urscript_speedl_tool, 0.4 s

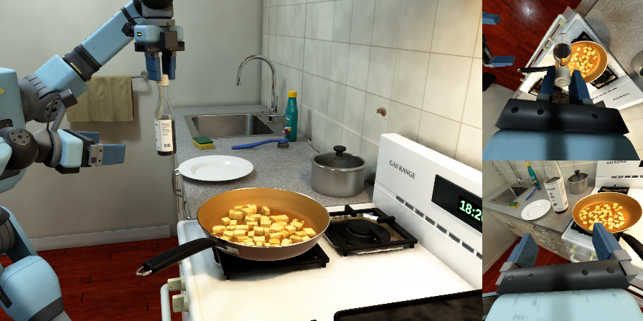R -279 248 809, 68 20 71, 72 5 -70, 94. L -177 115 930, 0 100 0, 74 0 67, 26. Camera 527, 0 32 95, 100 0 0

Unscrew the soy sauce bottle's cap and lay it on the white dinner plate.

speedl(in_tool([-0.008, -0.002, 0.089, 0.12, 0.11, -0.11]), a=5) # right
rq_move(0) # right
speedl(in_tool([-0.021, -0.106, -0.032, 0.01, 0.00, 0.18]), a=5) # left
rq_move(255) # left
